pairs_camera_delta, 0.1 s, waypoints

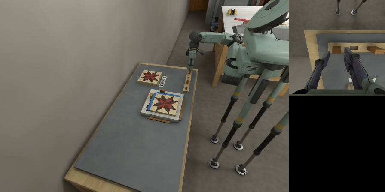R 387 -251 1266, 6 73 68, -33 66 -68, 43. Base. Camera 1647, -7 -73 -68

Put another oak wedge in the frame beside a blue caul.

position x=+3 y=+13 z=+13 rotation rx=+0.0 ry=+0.6 rz=+0.2 | base forward=+0 left=+0 turn_left=+0.0
